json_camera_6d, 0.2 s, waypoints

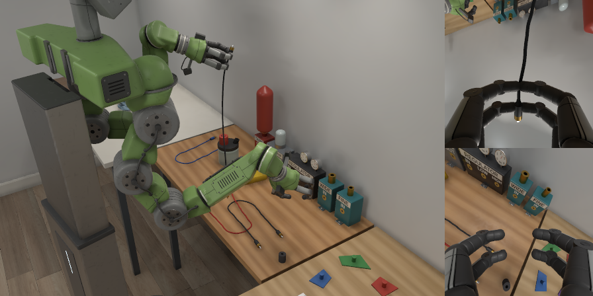R 251 148 1448, 53 47 70, 81 -4 -59, 40, tips 18 -28 131, 18 28 131, -18 28 131, -18 -28 131. L 28 -283 1417, 93 24 27, -12 -50 86, 0, tips 19 7 129, 18 -6 130, -18 -11 129, -18 11 128. Base. Camera 1061, -5 -86 -51
{"right": {"position": [0.251, 0.148, 1.448], "rotation": [0.253, -0.881, 0.399, 0.807, -0.035, -0.590], "gripper": 0.040, "thumb": [0.018, -0.028, 0.131], "index": [0.018, 0.028, 0.131], "middle": [-0.018, 0.028, 0.131], "ring": [-0.018, -0.028, 0.131]}, "left": {"position": [0.028, -0.283, 1.417], "rotation": [-0.339, 0.834, 0.435, -0.116, -0.496, 0.860], "gripper": 0.000, "thumb": [0.019, 0.007, 0.129], "index": [0.018, -0.006, 0.130], "middle": [-0.018, -0.011, 0.129], "ring": [-0.018, 0.011, 0.128]}, "base": [0.000, 0.000, 0.000]}

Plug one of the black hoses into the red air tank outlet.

{"right": {"position": [0.251, 0.148, 1.448], "rotation": [0.253, -0.881, 0.399, 0.807, -0.035, -0.590], "gripper": 0.040, "thumb": [0.018, -0.028, 0.131], "index": [0.018, 0.028, 0.131], "middle": [-0.018, 0.028, 0.131], "ring": [-0.018, -0.028, 0.130]}, "left": {"position": [0.028, -0.283, 1.417], "rotation": [-0.339, 0.834, 0.435, -0.116, -0.496, 0.860], "gripper": 0.000, "thumb": [0.018, -0.014, 0.111], "index": [0.018, 0.026, 0.100], "middle": [-0.018, 0.019, 0.105], "ring": [-0.018, -0.019, 0.104]}, "base": [0.000, 0.000, 0.000]}
